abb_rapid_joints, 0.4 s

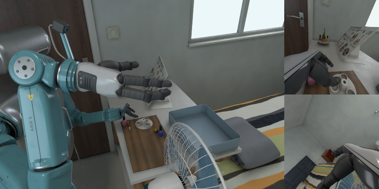R joints 85 39 -14 121 31 -108 116, 520 -299 641, 86 48 -18, 48 -87 -6, 96, tips 15 -12 123, 21 106 124, 4 106 125. L joints 5 8 -17 114 -52 -96 134, 452 336 94, 73 27 -63, 35 -94 0, 25, tips 15 -19 124, 15 -74 126, 7 -44 75. Torso joints 318. Base. Camera 507 -663 805, 0 87 -50, 100 -3 -5
T_ROB_R: MoveAbsJ [85.1,38.9,-14.2,120.7,31.2,-108.2,115.9], vmax, fine, tool0;
T_ROB_R: g_MoveTo 96.0;
T_ROB_R: Set_thumb [15.0,-12.0,123.1];
T_ROB_R: Set_index [21.2,105.6,124.2];
T_ROB_R: Set_middle [4.0,106.3,125.3];
T_ROB_L: MoveAbsJ [5.3,7.9,-17.4,114.0,-52.3,-95.7,134.1], vmax, fine, tool0;
T_ROB_L: g_MoveTo 24.6;
T_ROB_L: Set_thumb [14.9,-19.3,124.3];
T_ROB_L: Set_index [15.4,-74.2,125.7];
T_ROB_L: Set_middle [6.6,-43.5,74.6];
Set_torso [317.7];
Set_base [0.0,0.0,0.0];

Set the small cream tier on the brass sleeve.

T_ROB_R: MoveAbsJ [85.0,38.9,-14.2,120.8,31.2,-108.1,115.9], vmax, fine, tool0;
T_ROB_L: MoveAbsJ [10.7,8.6,-19.6,101.1,-49.9,-92.1,141.7], vmax, fine, tool0;
T_ROB_L: g_MoveTo 24.3;
T_ROB_L: Set_thumb [15.0,-19.1,124.3];
T_ROB_L: Set_index [15.4,-74.3,125.6];
T_ROB_L: Set_middle [6.6,-43.5,74.7];
Set_base [-0.2,-0.1,0.0];
